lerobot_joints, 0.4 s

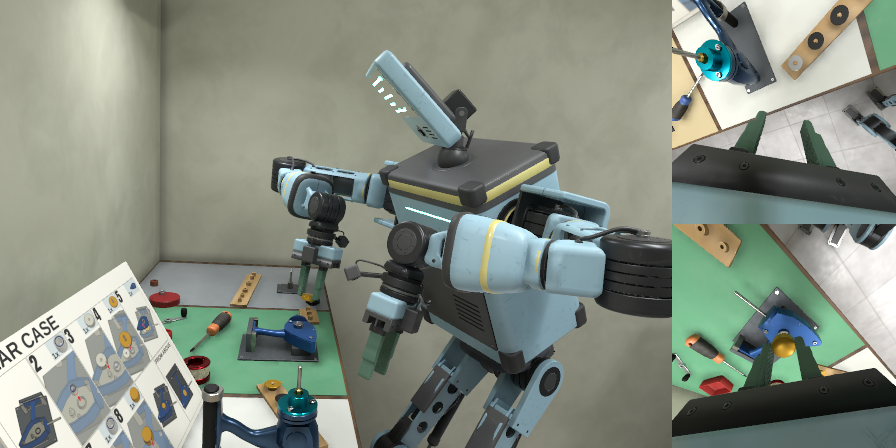R joints 122 46 -101 138 -102 79 -121, 369 -150 133, 19 7 -98, -56 83 -5, 31. L joints 125 64 -101 130 -104 80 10, 442 274 157, 29 2 -96, -81 -52 -26, 49. Torso joints 421. Base. Camera 866 921 540, -45 -87 -19, -89 45 7
{"right_j1.pos": 121.8, "right_j2.pos": 45.7, "right_j3.pos": -100.5, "right_j4.pos": 137.9, "right_j5.pos": -102.0, "right_j6.pos": 79.2, "right_j7.pos": -120.5, "right_grip.pos": 28, "left_j1.pos": 125.2, "left_j2.pos": 63.7, "left_j3.pos": -101.0, "left_j4.pos": 130.0, "left_j5.pos": -103.8, "left_j6.pos": 80.3, "left_j7.pos": 9.7, "left_grip.pos": 45, "t1.pos": 421.2, "forward.pos": 0.0, "left.pos": 0.0, "turn_left.pos": 0.0}

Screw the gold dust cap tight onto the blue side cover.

{"right_j1.pos": 121.8, "right_j2.pos": 45.6, "right_j3.pos": -100.5, "right_j4.pos": 137.8, "right_j5.pos": -101.9, "right_j6.pos": 79.2, "right_j7.pos": -120.5, "right_grip.pos": 0, "left_j1.pos": 125.2, "left_j2.pos": 63.8, "left_j3.pos": -101.0, "left_j4.pos": 130.1, "left_j5.pos": -103.8, "left_j6.pos": 80.2, "left_j7.pos": 9.6, "left_grip.pos": 45, "t1.pos": 421.2, "forward.pos": 1.7, "left.pos": 0.6, "turn_left.pos": 0.2}
